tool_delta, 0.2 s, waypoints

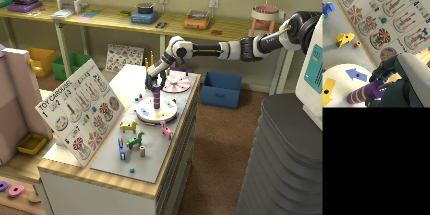R -22 702 1140, 0 100 0, -97 0 -26, 24, tips 15 25 124, 24 64 125, 6 64 126, -10 40 58, -21 40 52. Base. Camera 1652, 0 58 81, 100 0 0

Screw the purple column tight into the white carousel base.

R500500500499499540485t501510498i499494498m500492497r499501499l500500499 B500500500
